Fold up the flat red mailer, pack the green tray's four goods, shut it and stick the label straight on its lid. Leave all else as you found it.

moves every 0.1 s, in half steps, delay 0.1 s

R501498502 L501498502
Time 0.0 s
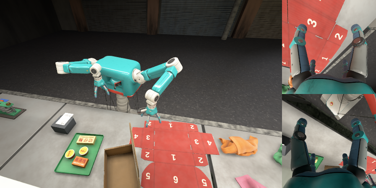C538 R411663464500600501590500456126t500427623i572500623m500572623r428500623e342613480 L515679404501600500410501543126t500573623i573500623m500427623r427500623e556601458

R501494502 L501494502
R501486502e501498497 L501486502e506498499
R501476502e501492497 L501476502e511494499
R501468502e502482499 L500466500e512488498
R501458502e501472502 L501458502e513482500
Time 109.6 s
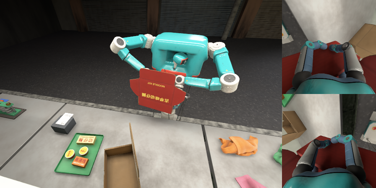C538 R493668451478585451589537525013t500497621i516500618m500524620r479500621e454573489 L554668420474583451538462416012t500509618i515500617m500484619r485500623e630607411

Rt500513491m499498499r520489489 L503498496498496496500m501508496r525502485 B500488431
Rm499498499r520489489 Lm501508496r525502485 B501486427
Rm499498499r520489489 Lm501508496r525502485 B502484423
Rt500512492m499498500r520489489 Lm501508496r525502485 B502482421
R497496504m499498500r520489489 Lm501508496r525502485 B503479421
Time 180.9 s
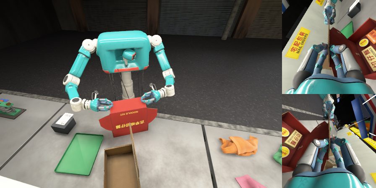C538 R448642399600508505508465407000t500494623i508500622m500507623r493500623e361632458 L500641410409508459464535586000t500506622i508500623m500493622r493500623e559644502

R496544502423500482500 L501548506422498480500
R498542496425500483500e541528512 L502548504426500480500
R499536494435502485500e536516504 L504542498439500483500
R501528493451502488500 L503534496452500487500
R500516496472500494500 L502524499473500492500
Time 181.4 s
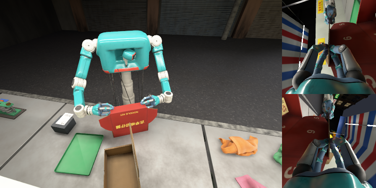C538 R448651399600494504497414449000t500494623i508500622m500508623r493500623e370641464 L500650410410494457473586544001t500506622i508500623m500492622r493500623e548650506

L503514501493500495500
R499502498
hold
hold
R498484501530500509500t500514491i481500487m500480487r520500487 L503490505532500506500t500488492i480500486m500519487r520500486
R497464504560500516500t500501500i499500500m500499500r501500500 L503472510563500512500t500499500i499500500m500501500r501500500
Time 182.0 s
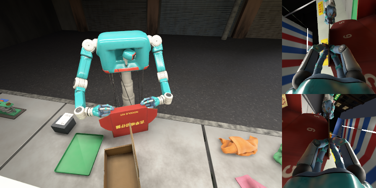C538 R448652399600493505495410456000t500494623i508500622m500508623r493500623e373642464 L500651410410492458475590536001t500506622i508500623m500492622r493500623e547650505

R497454504579500521500t500499500i501500500m500501500r499500500 L503460510582500518500t500502500i501500500m500499500r499500500
R498448501586498522500t500498500i502500500m500503500r498500500 L507454505590500520500t500503500i502500500m500497500r497500500e561476495
R489450492585498520500t500497499i503500499m500503499r497500499 L518454500585500520500t500503499i502500499m500497499r497500499e562466485
R475456486576500519500t500492499i507500499m500508499r493500499 L532460501575500517500t500508500i507500499m500492499r491500499
R450468486545500512500t500482499i517500499m500516500r483500499e461454482 L550470514546502510500t500516500i517500498m500483499r481500499
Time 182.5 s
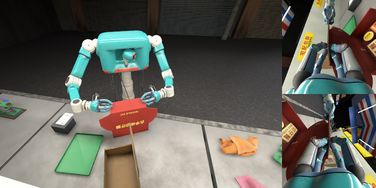C538 R447642399600508506508460409007t500490624i512500623m500511623r489500624e361634460 L501641411410508458464540584008t500510622i512500624m500489623r490500623e559645505

R431480489513494507500t500480499i519500500m500518500r478500499 L565480524513506500500t500518501i520500499m500483501r481500500
R440492484472478506500t500487500i513500501r485500501 L562488515475522484500i514500500r487500501
R457496475438462506500m500507500r493500500 L552496500446540467500i506500501
R468500469421454505500 L545500487433548459500
R471500470418452507500 L541500487432550457500
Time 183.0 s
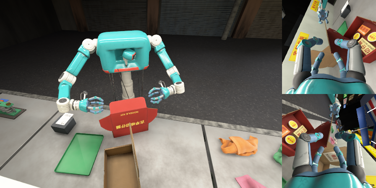C538 R432638394597518519525458413045t500471623i529500623m500529623r470500623e359623452 L516637414406517472481543588044t500529623i530500623m500472623r471500623e569637501

R473500476416450508500 L536498490429550456500
R474500477416450508500 L534500491429550456500
R481504476418450507500 L528506489429550456500
R488508477418450507500 L522508486429550456500
R494512480415450506500e502470490 L515512485429550456500
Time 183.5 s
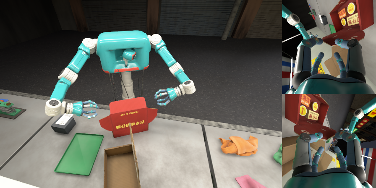C538 R425640387581547537555418483046t500470623i530500623m500529623r470500623e372608439 L526639410411546495541582539045t500529623i530500623m500471623r471500623e570621485

R496514484415452506500 L510514485430550458500
R497514486420452506500 L507514487430548458500
R500514487424454506500 L507514487434546460500
R499510489437464504500 L509512491446538467500e516494509
R498506492454474502500 L506508494460528476500
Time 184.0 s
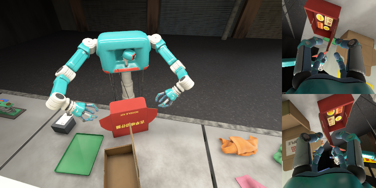C538 R423645381562575522548441566046t500470623i530500623m500529623r470500623e369605438 L530644406434575492572559462045t500529623i530500623m500471623r471500623e571616482

R498502496476486501500 L501502497479514486500
L500500500
hold
R499498503500500500500
R499496503
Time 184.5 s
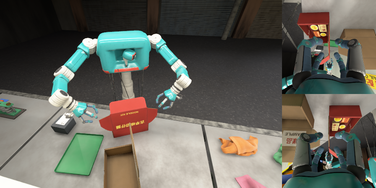C538 R423646380559580513539458582046t500470623i530500623m500529623r470500623e366606440 L531646405442580485572541444045t500529623i530500623m500471623r471500623e572615483

hold
hold
R501496502
hold
hold
R499496503
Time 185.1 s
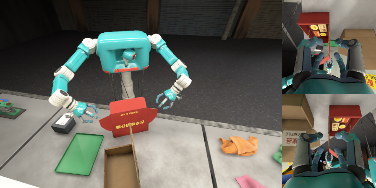C538 R423646380559580513539458582046t500470623i530500623m500529623r470500623e366606440 L531646405442580486572542444045t500529623i530500623m500471623r471500623e573615483

hold
R502502504t500505500i495500500m500496500r504500501 L496502502498500501500t500496500i495500500m500505500r505500500
R508510507497500499500 L489512501497500499500
R515516510496498497500t500505500i494500500m500495500r504500500 L485520501497500499500t500496500i495500500m500506500r505500500
R516518509497498499500t500505500i494500500m500495500r506500500 L484522499497500499500t500496500i495500500m500506500r506500500
R515518508t500505500i494500500m500496500r506500500 L486522499497500499500t500496500i495500500m500506500r505500500
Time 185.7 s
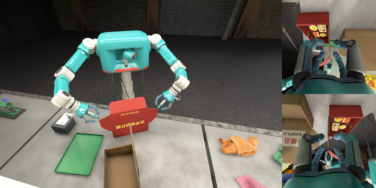C538 R425649381559580512538459583036t500475623i525500623m500525623r474500623e366608441 L529649404442580484572541443036t500525623i525500623m500476623r475500623e572617484

R514518506498500501500t500505500i494500500m500495500r505500500 L486520499t500496500i495500500m500506500r506500500
R514516504t500505500i494500500m500495500r506500500 L486518499t500496500i494500500m500506500r506500500
R512516505t500505500i494500500m500495500r506500500 L486516499t500496501i494500500m500506500r506500500
R514516504t500505500i494500500m500495500r506500500 L486516499t500496501i494500500m500506500r506500500
R514516504t500505500i494500500m500495500r506500500 L486516499t500495500i494500500m500506500r506500500
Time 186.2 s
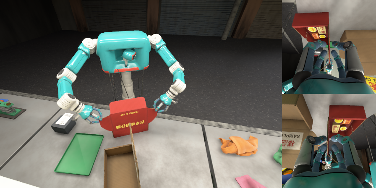C538 R429655382559580512538460584022t500483623i516500624m500518623r482500624e368611441 L525655403442580484572540443022t500519623i518500624m500484624r483500624e569620483

R514514504t500505500i494500500m500495500r506500500 L486516499t500494499i494500499m500506499r506500499
R512514505t500505500i494500500m500495500r506500500 L486514499t500494499i494500499m500506499r506500499
R510512511499512498500t500505500i494500499m500495500r506500499 L488510504500488500500t500495500i494500500m500506500r506500500
R504506520501532497500t500505500i493500499m500495500 L490506515500466500500t500496500m500501500r505500500
R498498530501552497500t500500499i498500499m500495499r501500499 L487502527498448501500t500495500i495500500m500500499r500500499
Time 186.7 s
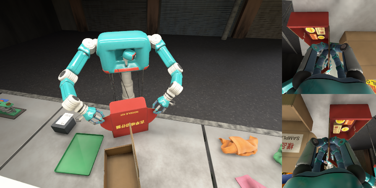C538 R433659383560580508543460581009t500490624i509500624m500512623r489500624e369614442 L522660403444580480575540448007t500511623i510500623m500490624r490500624e567622484

R500496538501562497500t500499499i499500499m500494500 L484498533498436501500t500499499i498500499m500504498r503500498
R504496538502564495500t500506497i493500496m500495497r505500497e436516545 L478498532499432503500t500494497i491500495m500512495r510500495
R510496536502562495500t500513494i486500492m500490494r513500494e454512538 L476496524499436503500t500489493i485500490m500519490r517500491
R515498533503560496500t500519490i480500487m500485489r519499489e476520531 L473498521499438503500t500484491i482500488m500522487r520500488
R520498533503560496500t500518490i480500487m500483489r519499489 L472498519499438503500t500485491
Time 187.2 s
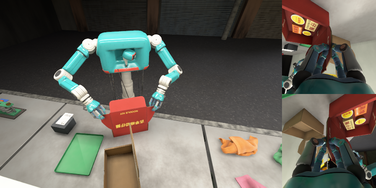C538 R433659391555579474580459545006t500490624i506500623m500508623r491500623e352619454 L517660410463579451591541497006t500511623i506500622m500492624r492500623e571633497

R523498531503560496500r518499489 L468498517499436503500r520500487
R526498527502564495500r518499489 L465498512499434503500e431544502
R528498523500564496500t500515491r518499489 L466498509499434503500e420540495
R529498521501560497500i480499487r518499489 L467498506499438503500e419528488
R530498518500560496500i480499487r518499489 L466500504496440502500
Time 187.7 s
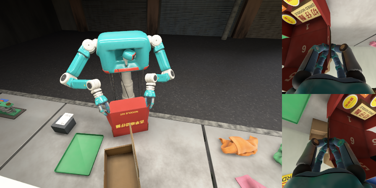C538 R438659397534578447590456494003t500491623i506500623m500508622r492500623e356630459 L510660413495578437576544548004t500510623i506500622m500492624r492500623e557643500

R530502518497562495500i480499487r518498489 L463502504494438501500
R527508524489558492500i480499487r518498489 L464508510488438499500
R523514531481552490500i480499487m501484490r518498489 L465514516479444500500
R512524536471538488500i480499487m501484490r518498489 L473524526469460496500
R501534540459518488500i480499487m501484490r518498489 L481534537459480490500
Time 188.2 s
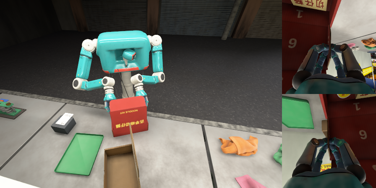C538 R443661403508569428572446456003t500491623i506500623m500508622r492500622e374642464 L502662416528569433542554573004t500510623i506500622m500492623r492500623e536649499

R491544543452504487500i480499487m501484490r518498489 L487544543452494487500i484500490m499520486
R488552541449498489500i480498487m501484490r518498489e457530577 L490550541449502484500
R488554533451496492500i480498487m501484490r517498489e465520566 L495552537452506482500m499521486
R487552527454492495500i480498486m501484490r517497489e473512553 L498552530458510481500m499520487
R491540518467490497500i480498486m501484490r517497489 L501538522469510485500m499520487
